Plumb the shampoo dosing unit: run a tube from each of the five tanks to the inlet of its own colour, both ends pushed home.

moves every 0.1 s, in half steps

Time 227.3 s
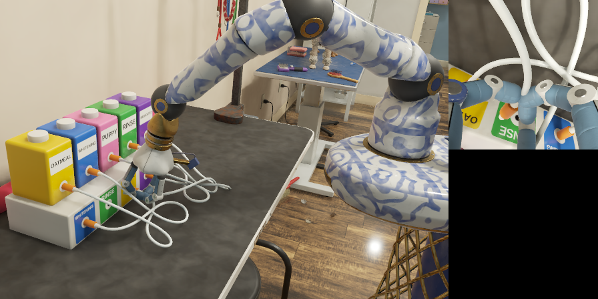C524 R460634470476597508469500405000t500490631i501503631m496507631e537522451

R487524472t500516489i481487480m515487482
R486518468
R485514470t500518487i479485476m517485479
R489510475t500520485i477484472m520484475
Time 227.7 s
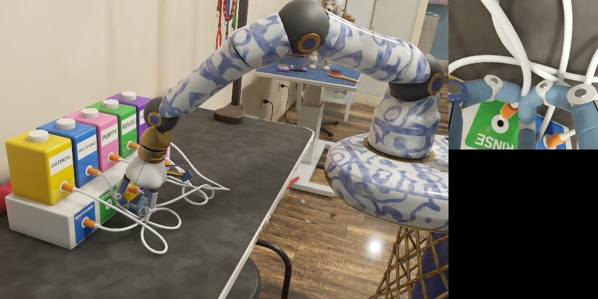C524 R457638464476597508468500405000t500490631i501503631m496507631e536528448

R496506485t500522482i475483468m521483471
R498502494
Ri475484469m521483472
Ri475484468
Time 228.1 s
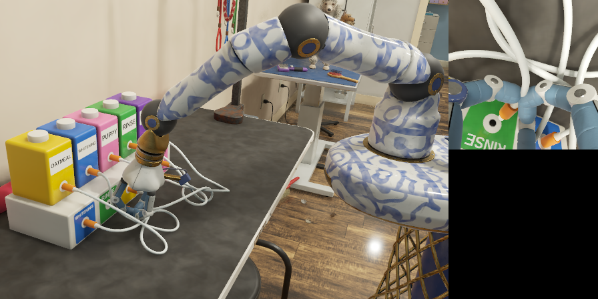C524 R456639462476597507468499405000t500490631i501502631m496507631e536529448

hold
hold
hold
hold
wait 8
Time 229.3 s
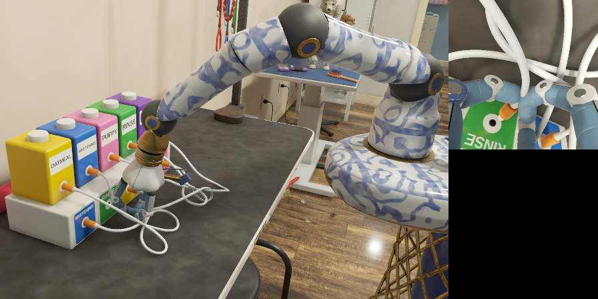C524 R456639462476597507468499405000t500490631i501502631m496507631e536529448

hold
hold
hold
hold
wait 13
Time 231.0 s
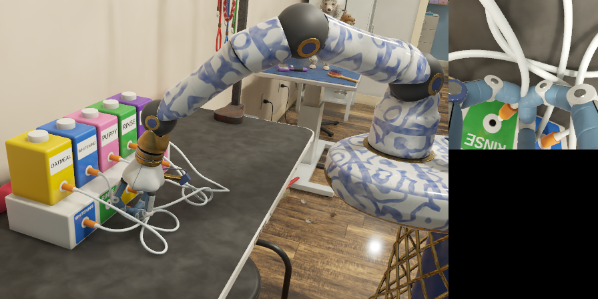C524 R456639462476597507469499405000t500490631i501502631m496507631e536529448

hold
hold
hold
hold
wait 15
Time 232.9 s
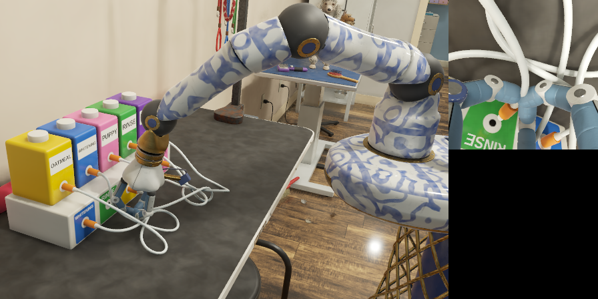C524 R456639462476597507468499405000t500490631i500502631m496507631e536529448

hold
hold
hold
hold
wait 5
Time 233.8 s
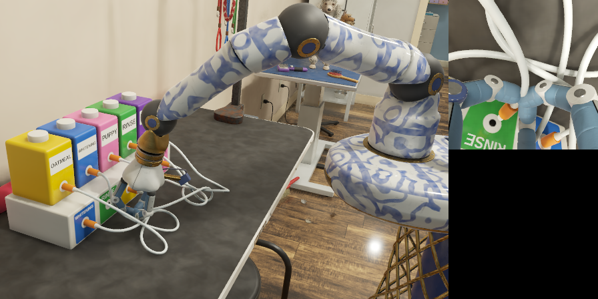C524 R456639462476597507468499405000t500490631i501502631m496507631e536529448

hold
hold
hold
hold
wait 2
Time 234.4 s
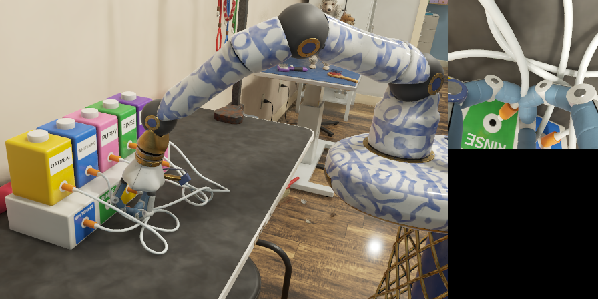C524 R456639462476597507468499405000t500490631i501502631m496507631e536529448

hold
hold
hold
hold
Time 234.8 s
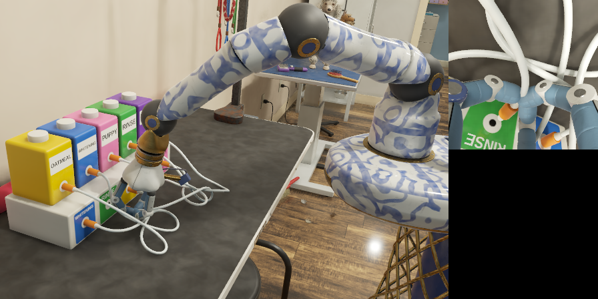C524 R456639462476597507468499405000t500490631i501502631m496507631e536529448

hold
hold
hold
hold
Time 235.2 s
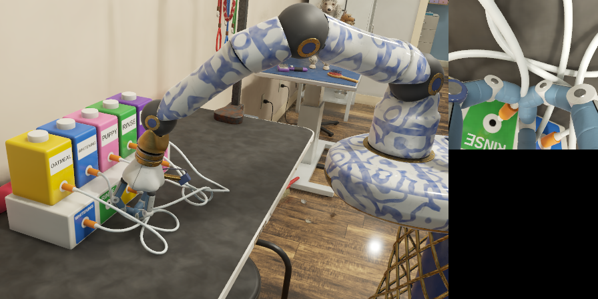C524 R456639462476597507468499405000t500490631i501502631m496507631e536529448

hold
hold
R496502501501504502500i475484469m521483472
R490504503504510505500e504514483
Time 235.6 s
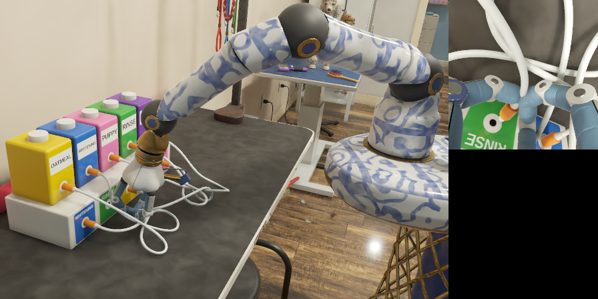C524 R456639462475597508467499405000t500490631i501502631m496507631e536529447

R485504504505512506500e505522478
R485502504505512506500
R487502506504508505500t500520484i476485471m519482474
R487500506503504503500t500521484
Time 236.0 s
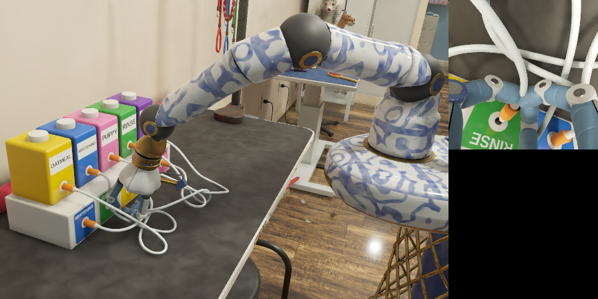C524 R453639463472595513460500408000t500490631i501501631m497509631e536533444

R487500506t500522483i475485469m520481472
R490500506
R490498506
hold
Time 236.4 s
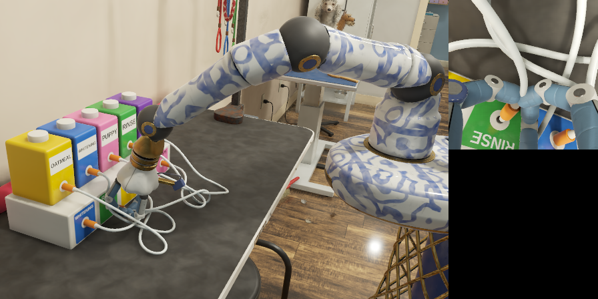C524 R452639464471595513460501408000t500490631i501501631m497509631e536534444

hold
R497498503
R503498500
R506500498
R509500498
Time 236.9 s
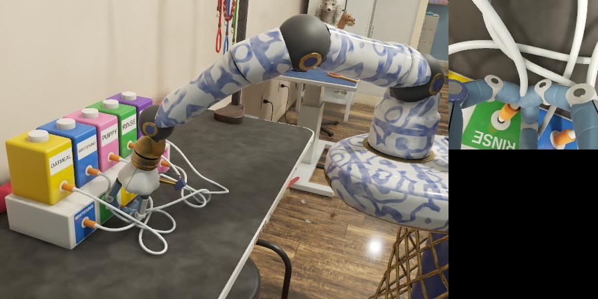C524 R453639464471595513460501408000t500490631i501501631m497509631e536533444

hold
Rt500520484i476485471m519481474
R500500500t500517488i479487478m516483480
Rt500514491i483489483m512485485
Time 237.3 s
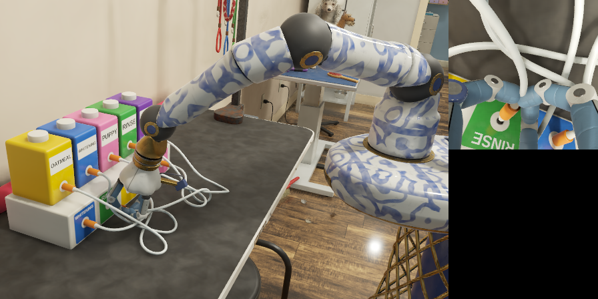C524 R453639463471595513460500408000t500490631i501501631m497509631e536533443

Rt500511494i487492489m507488490
R494498502i487491488
R488498502499502498500
R487498503t500513492i485490485m510486487
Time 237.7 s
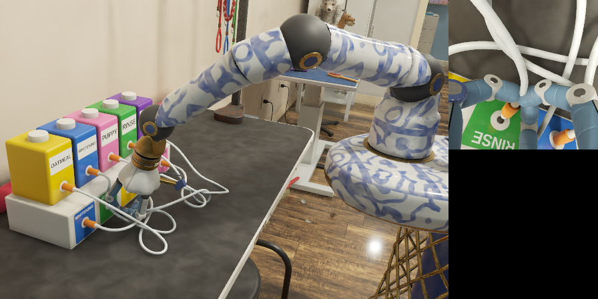C524 R452639463472595513460500409000t500489632i501501632m496510632e536533444

R488498505t500515490i482489482m513485484
R490498506t500517488i480488478m516484481
Rt500519485i478486474m518482477
Rt500521483i476485470m520481473
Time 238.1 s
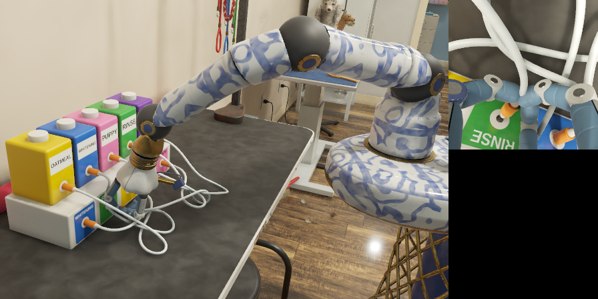C524 R452639463472595513460500409000t500489632i501501631m496510632e536534444

Rt500523481i475485467m521480470
hold
R487500506t500522482m520481471
R484500509i475485468
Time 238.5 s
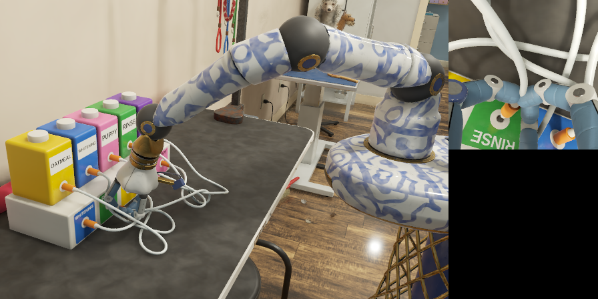C524 R452639463472595513460500409000t500490631i501501631m497509631e535534444

R482500510501500504500
R482500510502500509500
R482500510506500513500
R479500510509500516500
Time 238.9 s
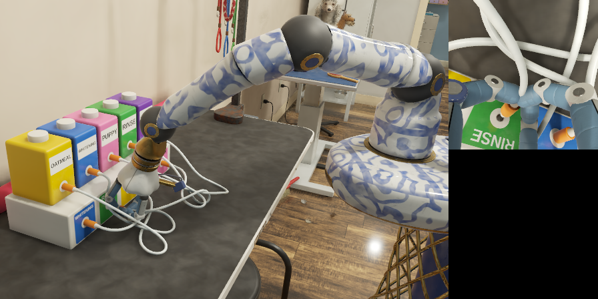C524 R452639464467593514460500408000t500490630i501500630m498509631e537533443

R477500509507500515500i474486469m520481472
R472500513503500510500
R467500517
R463500518
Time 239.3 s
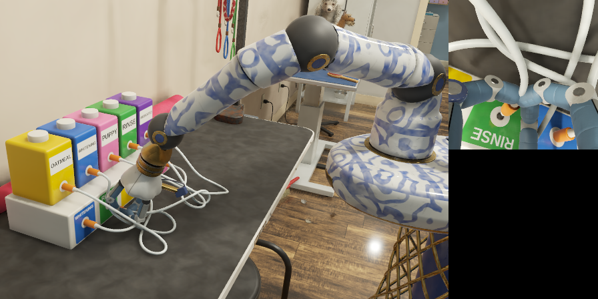C524 R452640463461591517460500408000t500490630i501500630m498509631e538533441

R459498519i474486470
R496504501500500500500 B500500500
R498504501
hold
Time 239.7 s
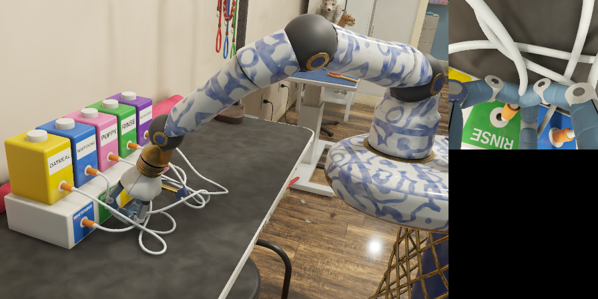C524 R451641464461591517459500409000t500490630i501500630m498509631e538533441

hold
hold
R500500503500500497500
R503498500499502496500
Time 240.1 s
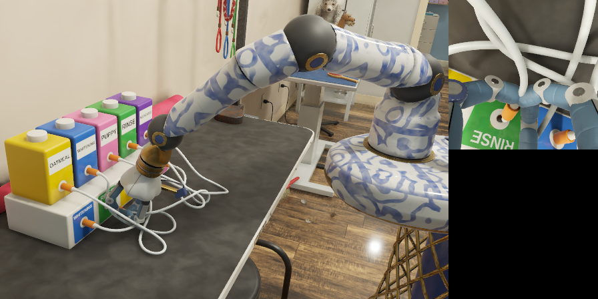C524 R451640464461591517460500409000t500490630i501500630m498509631e538533441

R503498500498504491500
R501496502497506490500t500520485i476486472m518482475
R500494503498506491500t500517488i479488478m515484480
R500496503498504494500t500514491i482490483m511486485
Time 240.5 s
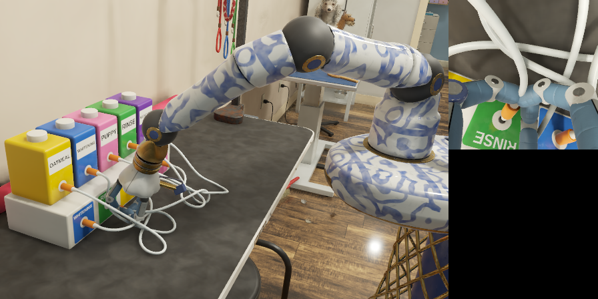C524 R452640464467593516456500410000t500490631i501500630m498509631e537534442

Rt500512493i485492487m508488488
Rt500514491i483491483m511486485
Rt500516489i480489480m514485482
Rt500518486i478488475m516483478
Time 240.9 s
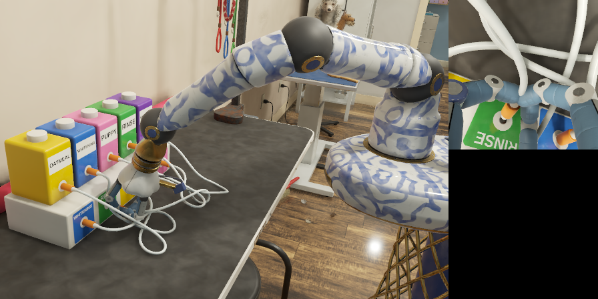C524 R452639464468594516456500410000t500490631i501500631m497509631e537534442

Rt500521483i475486470m519481473
R498496501t500522482i474486468m520481471
R496492501
hold
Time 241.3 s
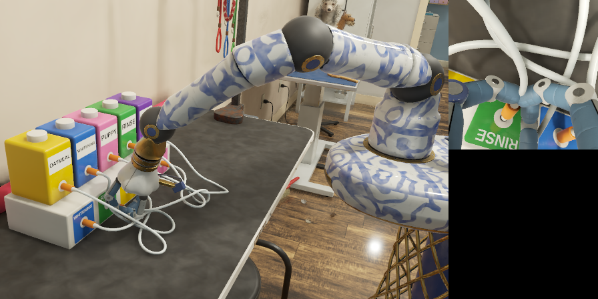C524 R452639464468594516456500410000t500491631i501500631m498509631e537534442

hold
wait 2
R500500503
R498502501
R497500503
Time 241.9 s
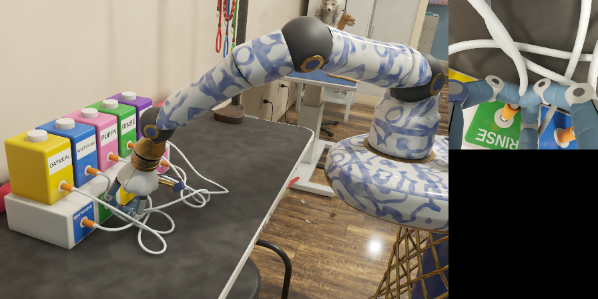C524 R451639464468594516456500410000t500491631i501500631m498509631e537534442

R494500502
R494500502
R494500502
R494498502500502500500
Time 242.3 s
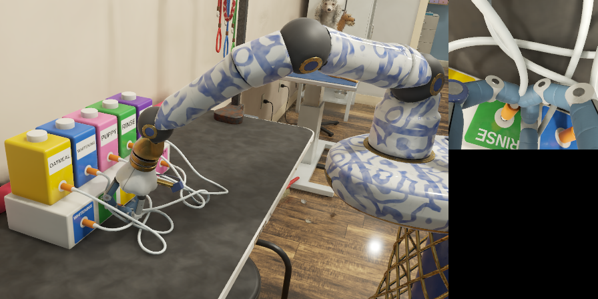C524 R451639464469594516456500410000t500491631i501500631m498509631e536535443

hold
hold
R491498502
R487498500
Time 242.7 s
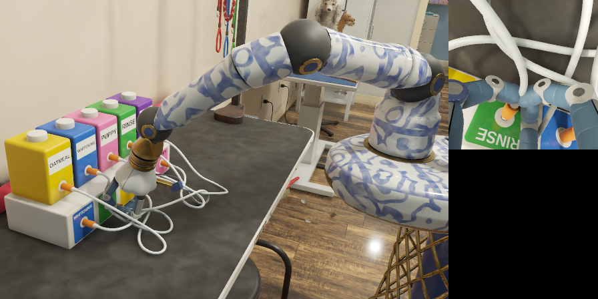C524 R450639464469594516455501411000t500491631i501500631m498509631e536535443

R487498500501498502500
R491500502501494504500
R494500502502492509500
R493498504502490509500
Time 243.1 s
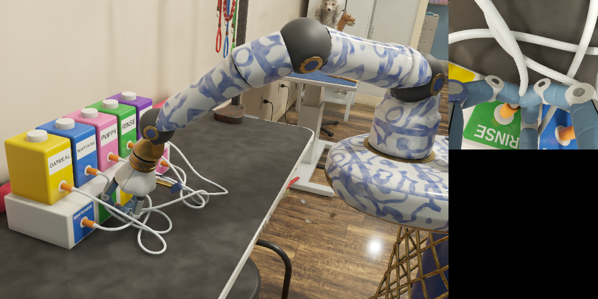C524 R449639465464592516459500409000t500491631i501500631m498509631e536535443

R488500502502492506500
R485502504t500521483i475486470m519481473
R481502505t500519486i477487475m517483477
R478500508i477487474
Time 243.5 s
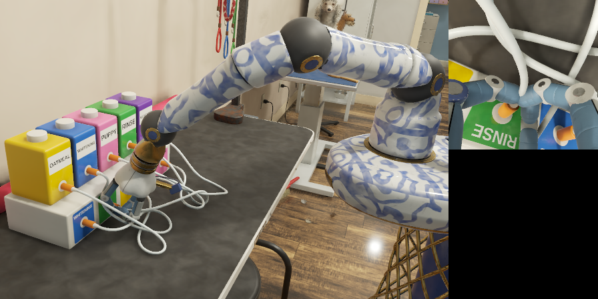C524 R448640464463591516462500408000t500490631i501500631m498509631e536534443

R475500511t500519485m518482476
R472502510t500520485i476486473m518482475
Ri475486472
Rt500521484m519482474
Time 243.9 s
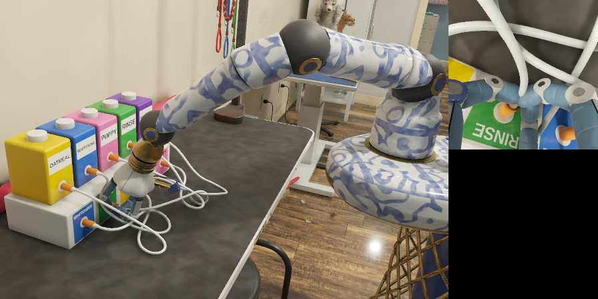C524 R448640465462591516462500408000t500490630i501500630m498509631e536536444

Ri475486471
Ri474486470m519481472
R482500507m520482473
R491500502t500517489i481489480m515485481
R502500499t500507497i496498495m504492494
R504502499t500494502i512507502m490500501
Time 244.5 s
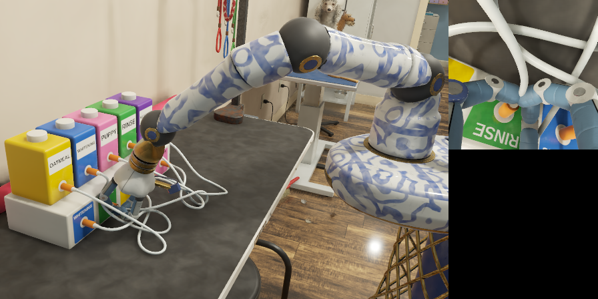C524 R448639465462591516461500408000t500490631i501501631m498510631e536534444

R503502497t500491502i516509502m487501502
R506500498t500490502i518509502m486500501
R509500498500500500500t500491503i513507502m486500502
R510498497i510505501m486500502
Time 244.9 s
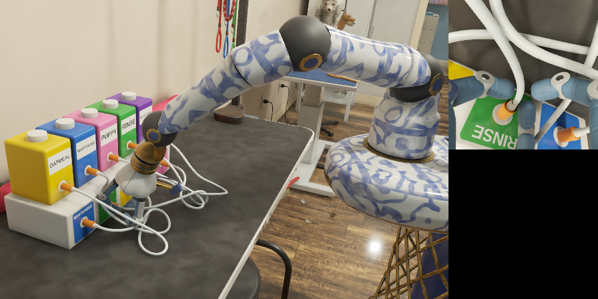C524 R449640465462591516462501408020t500480633i516510632m488510631e536534443

R512496495t500501500m488499502
R512482498497500497500t500503499i505501501e508486494
R511466501498500494500e508474501
R511454504498500494500i502499502m496500502e511466504
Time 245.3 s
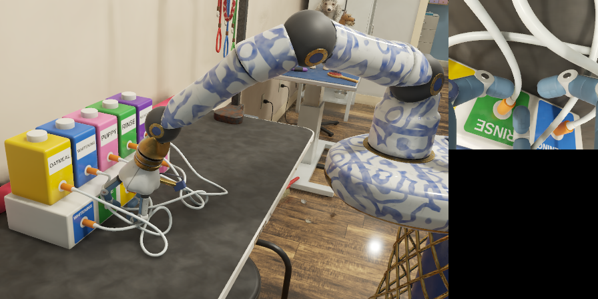C524 R451636464463592515462500408027t500481633i520512632m480509632e538530442

R512446505498500494500t500499500i502499501m497500501
R514438507498500494500t500498500i501498501
R515432506496500493500i498498500m498499500
R518424506495500491500i496499499m499499500
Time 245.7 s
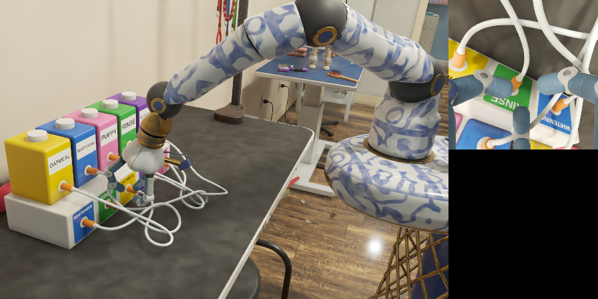C524 R454624465467594514462500407029t500480633i521511633m479509633e541521443

R522418505495500491500m502500500
R532416504497500490500m504501499
R542418506498500491500t500496500i502502500m500503500e537444500
R555420506498500491500t500490500i508505500m494505500
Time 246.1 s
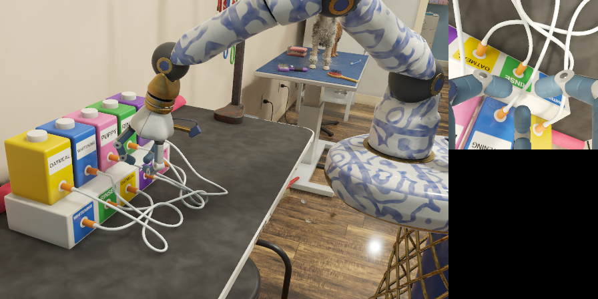C524 R461607466473596511462500407027t500479633i518511633m481511633e548508445

R568422506498500491500t500487503i512507504m489507504
R574424511498500491500t500487508i515508511m486508510
R576428509498500491500t500488512i513507512m488507512
R567438509499500493500
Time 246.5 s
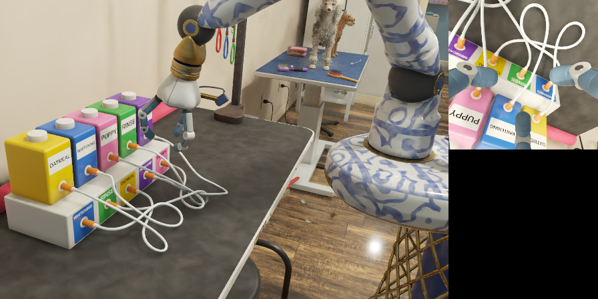C524 R477591467478597509462500407062t500462641i535520643m466520642e561493448

R556448508499500493500m497502503e549462508
R541464505i500500501
R525478502
R511490501t500498500
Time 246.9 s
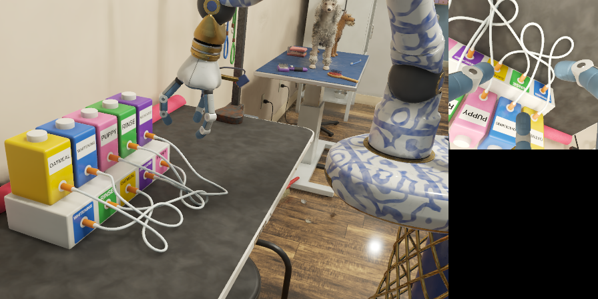C524 R486582468481598508462500407069t500459646i537521646m463521645e570487449

R503498500500500497500
hold
R498500501
hold
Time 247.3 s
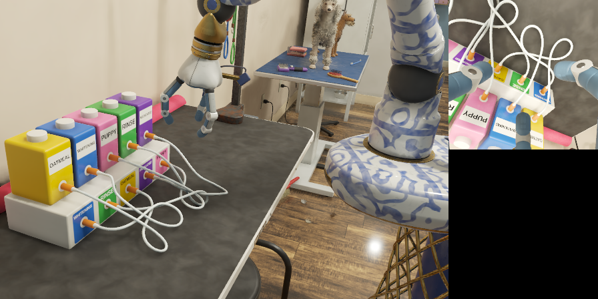C524 R486582468482598508462500407070t500457646i537521646m463521645e570487450

hold
hold
hold
hold
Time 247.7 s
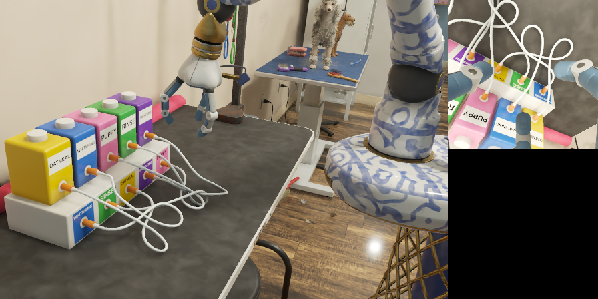C524 R486582468482598508462501407070t500457646i537521646m463521645e570487450

hold
hold
hold
hold
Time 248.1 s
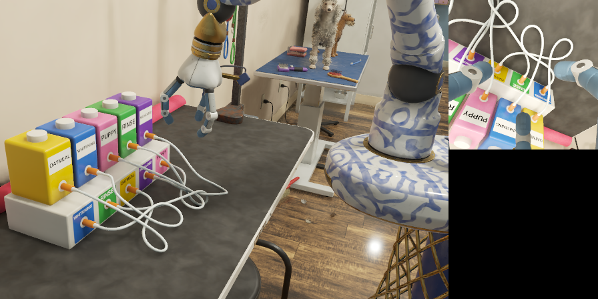C524 R486582468482598508462501407070t500457646i537521646m463521645e570487450

done
